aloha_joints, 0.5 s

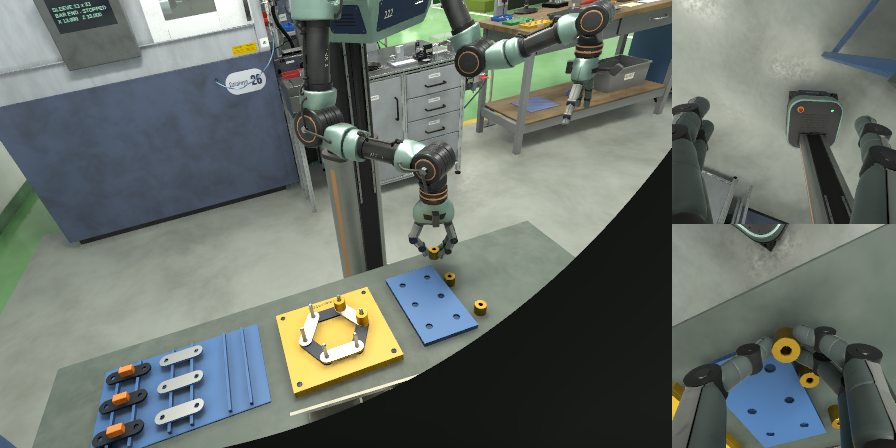R joints -8 10 98 10 -89 -36, 374 -290 51, 1 0 -100, 80 60 0, 16, tips 0 -17 145, 12 16 146, -12 16 147. L joints 18 4 97 5 -115 91, 497 262 210, 0 0 -100, 0 -100 0, 126, tips 0 75 145, 12 -74 147, -12 -74 147. Torso joints 945. Base. Camera 738 -942 680, -59 56 -58, 75 65 -14
[0.312, 0.075, 1.694, 0.080, -2.006, 1.581, 1.00, 0.000, 0.075, 0.145, 0.012, -0.074, 0.147, -0.012, -0.074, 0.147, -0.143, 0.173, 1.708, 0.169, -1.556, -0.625, 0.13, 0.000, -0.017, 0.145, 0.012, 0.016, 0.146, -0.012, 0.016, 0.147, 0.945, 0.000, 0.000, 0.000]

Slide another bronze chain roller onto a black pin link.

[0.311, 0.077, 1.694, 0.081, -2.005, 1.581, 1.00, 0.000, 0.075, 0.145, 0.012, -0.074, 0.147, -0.012, -0.074, 0.147, -0.146, 0.605, 1.629, 0.600, -1.469, -0.421, 0.01, 0.000, -0.008, 0.142, 0.012, 0.008, 0.144, -0.012, 0.008, 0.144, 0.945, 0.000, 0.000, 0.000]
